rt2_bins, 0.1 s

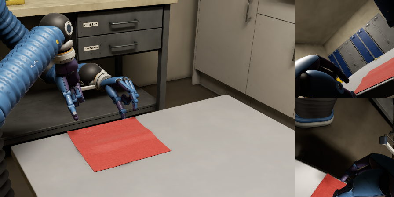R 579 -68 57, 46 -45 -77, -29 74 -61, 29, tips 16 10 144, 15 73 142, 6 34 79, -9 32 71. L 696 67 14, 61 -53 -60, -59 21 -78, 30, tips 16 -9 144, 15 -73 142, 6 -35 80, -9 -31 70. Camera 1002 -994 560, -21 89 -41, 97 24 3

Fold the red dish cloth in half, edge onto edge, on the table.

0 128 128 129 138 136 107 190 128 128 128 128 128 128 128 128 128 128 128 128 128 128 128 128 128 128 192 128 128 128 128 128 128 128 128 128 128 128 128
